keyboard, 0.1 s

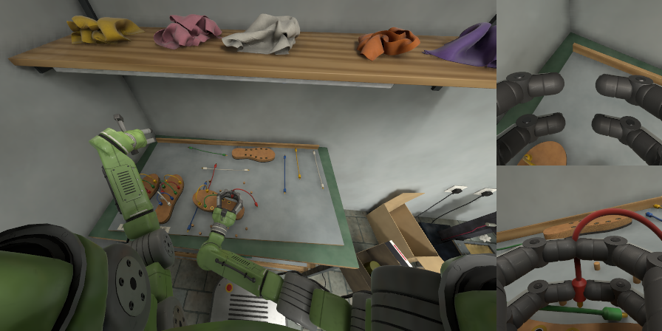R -64 640 357, 27 -1 96, 95 14 -27, 0, tips 19 -8 131, 18 4 131, -18 10 129, -18 -11 129. L -449 469 517, -30 58 76, 93 0 37, 22, tips 18 19 130, 18 -19 130, -18 -19 131, -18 18 130. Base. Camera 729, 0 78 62, 100 0 0

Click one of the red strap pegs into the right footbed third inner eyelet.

R> a1 f2 w1 k1 l2
